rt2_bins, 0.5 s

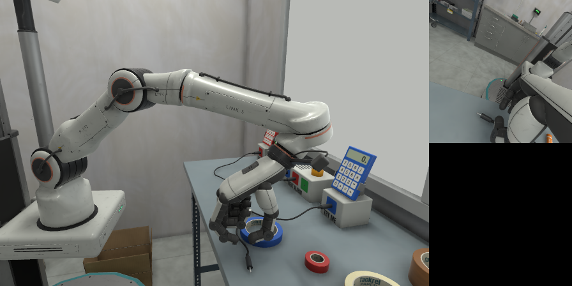R 575 -270 34, 0 -11 -99, -100 5 -1, 6, tips 24 47 154, 25 87 157, 9 62 105, -14 57 94, -30 55 84. Base. Camera 493 -757 401, 4 96 -27, 100 -4 0

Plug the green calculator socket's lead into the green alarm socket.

0 132 118 112 128 128 128 243 128 128 128 128 128 128 128 128 128 128 128 128 128 128 128 128 128 128
